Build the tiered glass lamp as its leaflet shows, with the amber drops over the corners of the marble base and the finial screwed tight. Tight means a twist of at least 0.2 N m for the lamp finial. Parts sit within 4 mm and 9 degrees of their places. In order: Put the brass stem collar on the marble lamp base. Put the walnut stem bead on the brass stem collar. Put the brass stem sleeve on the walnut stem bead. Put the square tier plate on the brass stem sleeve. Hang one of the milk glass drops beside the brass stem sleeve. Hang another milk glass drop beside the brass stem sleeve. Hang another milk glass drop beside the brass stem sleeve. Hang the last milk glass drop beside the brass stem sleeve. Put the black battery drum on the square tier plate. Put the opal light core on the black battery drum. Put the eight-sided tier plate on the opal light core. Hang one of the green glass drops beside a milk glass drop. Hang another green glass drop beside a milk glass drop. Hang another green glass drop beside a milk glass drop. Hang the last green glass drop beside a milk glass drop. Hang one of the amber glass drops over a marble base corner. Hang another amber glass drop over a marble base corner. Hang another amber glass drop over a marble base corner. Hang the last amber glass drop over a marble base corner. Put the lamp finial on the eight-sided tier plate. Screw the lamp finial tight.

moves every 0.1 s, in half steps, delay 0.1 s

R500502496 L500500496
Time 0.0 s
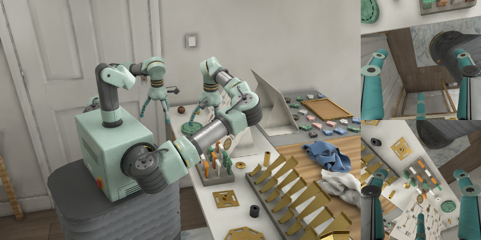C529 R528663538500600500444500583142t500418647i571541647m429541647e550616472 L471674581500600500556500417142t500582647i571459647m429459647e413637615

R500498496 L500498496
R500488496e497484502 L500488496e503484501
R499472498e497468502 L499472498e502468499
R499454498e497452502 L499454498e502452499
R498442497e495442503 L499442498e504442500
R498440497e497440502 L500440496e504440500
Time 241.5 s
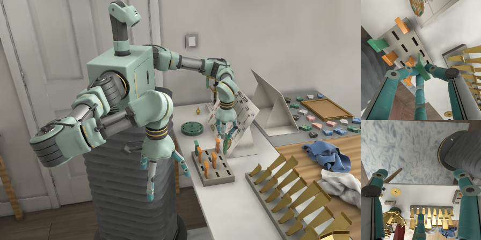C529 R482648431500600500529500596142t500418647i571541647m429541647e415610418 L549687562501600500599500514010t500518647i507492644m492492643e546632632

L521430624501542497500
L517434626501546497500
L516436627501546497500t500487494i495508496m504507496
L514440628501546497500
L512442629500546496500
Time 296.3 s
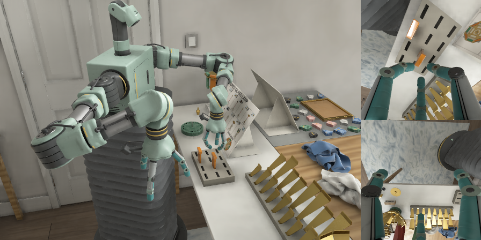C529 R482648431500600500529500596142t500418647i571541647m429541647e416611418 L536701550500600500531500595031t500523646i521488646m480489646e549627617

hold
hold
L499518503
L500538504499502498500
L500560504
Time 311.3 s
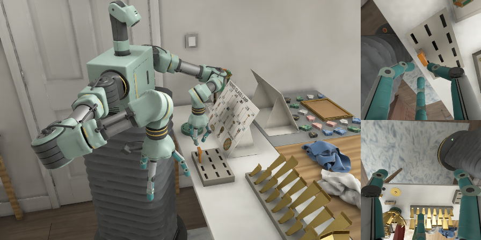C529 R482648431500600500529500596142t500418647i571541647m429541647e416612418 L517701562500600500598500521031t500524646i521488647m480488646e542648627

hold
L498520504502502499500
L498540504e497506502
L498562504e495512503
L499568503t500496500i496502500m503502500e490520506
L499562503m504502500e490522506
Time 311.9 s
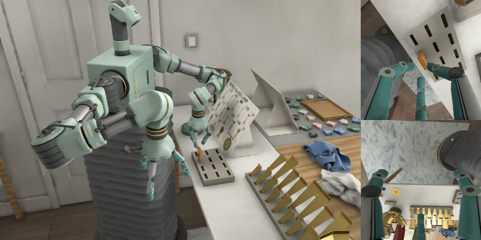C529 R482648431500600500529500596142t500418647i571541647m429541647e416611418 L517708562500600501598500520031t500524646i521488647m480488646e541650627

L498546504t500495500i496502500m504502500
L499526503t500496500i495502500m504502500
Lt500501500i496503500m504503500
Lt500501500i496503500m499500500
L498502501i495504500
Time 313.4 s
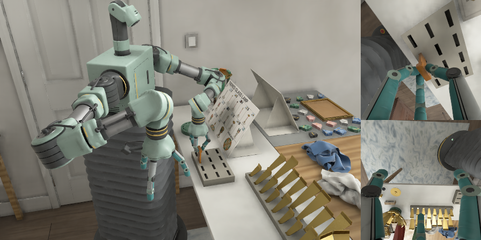C529 R482648431500600500529500596142t500418647i571541647m429541647e416611418 L517710562500600500598500520010t500519646i507493644m492493644e542649627

L507390515
L518404529i497510496m502508497
L537420555
L554426579500502500500i498510496m501507498
L565428596500506500500
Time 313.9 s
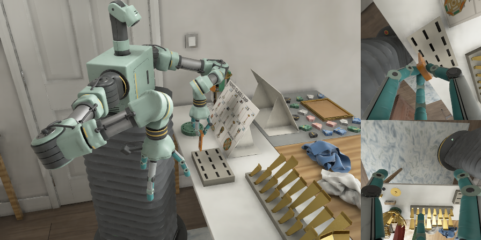C529 R482648431500600500529500596142t500418647i571541647m429541647e416611418 L521689568500600500598499520010t500520647i507494644m492494644e544635636

L567428604499512498500
L567428604499516498500t500488495i492506495m507505495
L566428602501518497500
L566430602501520497500
L565430603501520497500
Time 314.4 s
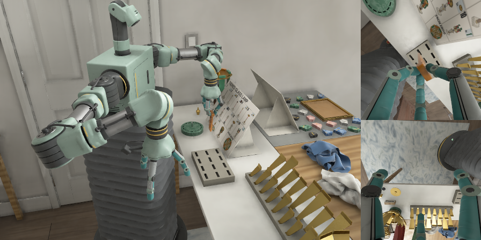C529 R482648431500600500529500596142t500418647i571541647m429541647e416611418 L536673589501600500599499510009t500520646i506494644m493494643e536619661

L566432605501520497500
L565434608501518497500
L565436608502520496500
L562438610502520496500
L562438610502520496500
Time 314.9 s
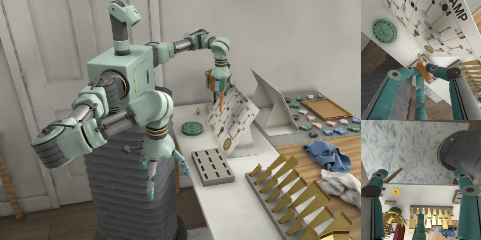C529 R482648431500600500529500596142t500418647i571541647m429541647e416611418 L550659612503600499600497496009t500520646i506494644m493494643e522609678

L561440613501518497500
L561444613501520497500
L560448616501520497500
L559452617501520497500
L558456619501520497500
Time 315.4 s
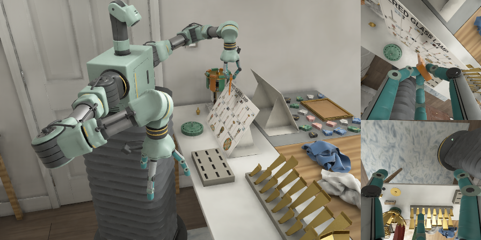C529 R482648431500600500529500596142t500418647i571541647m429541647e416611418 L564646636505600499598495482009t500520646i506494644m493494643e512605686

L556460623500520496500i494508495m505507496
L552466625501520494500
L548474630502518496500
L544482631502520496500
L536490633501520497500
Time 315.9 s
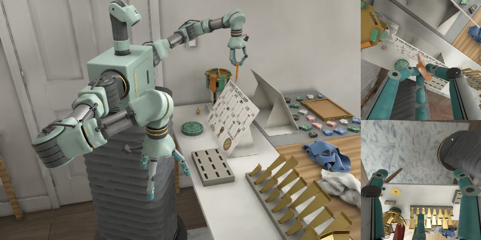C529 R482648431500600500529500596142t500418647i571541647m429541647e416611418 L577638666506600497594493467009t500520647i506494644m493494643e509603688

L526500637501520497500
L510512637501520497500
L492526635501520497500
L469540623501520494500
L448548610500518496500
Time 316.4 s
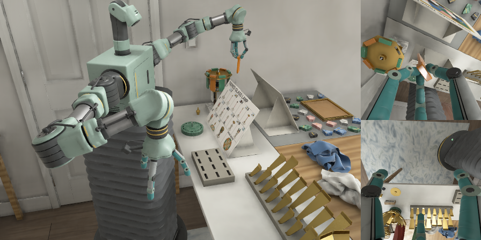C529 R482648431500600500529500596142t500418647i571541647m429541647e416611418 L580640692507600495589491455009t500520647i506494644m493494643e507603689

L437548584501516497500
L439542557501512497500
L459526528502508499500
hold
L493502500i495509495m505507497
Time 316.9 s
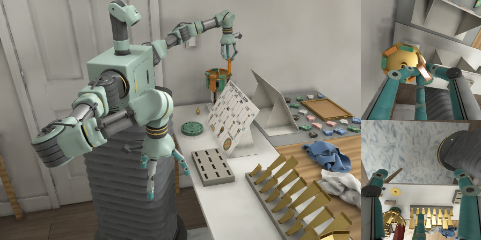C529 R482648432500600500529500596142t500418647i571541647m429541647e416611418 L569649707509599494584490447009t500520647i506494644m493494643e498609695

hold
hold
L497500499
Li493506495m506505496
L497502499499500498500
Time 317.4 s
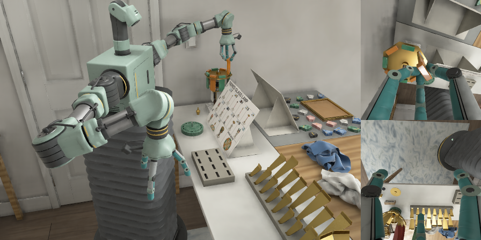C529 R482648431500600500529500596142t500418647i571541647m429541647e416611418 L569649707508600495584490447009t500520647i507495644m493494644e497609695

L499504498496502498500
L498506501494502499500
L498508501
L497512499
L498514497
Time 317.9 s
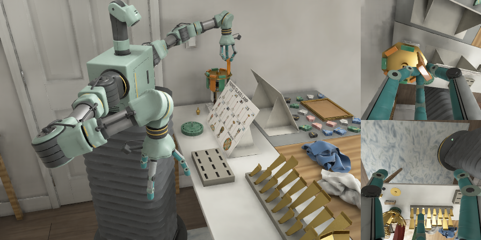C529 R482648431500600500529500596142t500418647i571541647m429541647e416611418 L569650708509599492583488446009t500520647i506494644m493494644e498609695

L496514498
L496512498
L497512499
L496514498
L497512499
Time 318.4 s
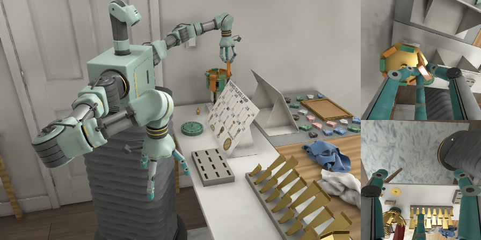C529 R482648431500600500529500596142t500418647i571541647m429541647e416611418 L569653708509599492583488446009t500520647i506494644m493494644e497610695

L496508498
hold
hold
hold
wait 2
L497498495
